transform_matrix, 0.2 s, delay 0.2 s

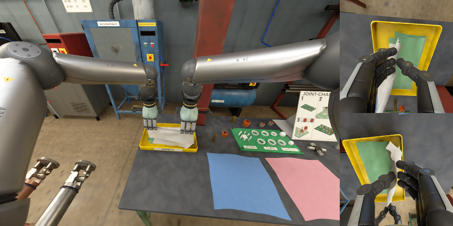R 550 -35 148, 0 1 -100, -100 -2 0, 0, tips 0 -10 143, 23 9 147, 0 8 144, -23 8 147. L 591 152 113, 0 1 -100, 100 2 0, 0, tips 0 9 144, 23 -8 147, 0 -8 145, -23 -8 147. Base. Head 6 37. Camera 142 9 561, 79 8 -61, 10 -100 0
right matrix: 0.024 -1.000 -0.005 0.550 -1.000 -0.024 0.009 -0.035 -0.009 0.004 -1.000 0.148; gripper: 0.000; thumb: 0.000 -0.010 0.143; index: 0.023 0.009 0.147; middle: 0.000 0.008 0.144; ring: -0.023 0.008 0.147
left matrix: -0.024 1.000 0.002 0.591 1.000 0.024 0.007 0.152 0.006 0.003 -1.000 0.113; gripper: 0.000; thumb: 0.000 0.009 0.144; index: 0.023 -0.008 0.147; middle: 0.000 -0.008 0.145; ring: -0.023 -0.008 0.147
base: 0.000 0.000 0.000
head: 0.098 0.650

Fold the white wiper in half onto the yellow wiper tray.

right matrix: 0.024 -1.000 -0.005 0.558 -1.000 -0.024 0.009 -0.027 -0.009 0.004 -1.000 0.126; thumb: 0.000 -0.007 0.142; index: 0.023 0.009 0.146; middle: 0.000 0.001 0.141; ring: -0.023 0.007 0.146
left matrix: -0.025 1.000 0.002 0.585 1.000 0.025 0.006 0.165 0.006 0.003 -1.000 0.114; thumb: 0.000 0.002 0.140; index: 0.023 -0.008 0.146; middle: 0.000 0.000 0.142; ring: -0.023 -0.008 0.146
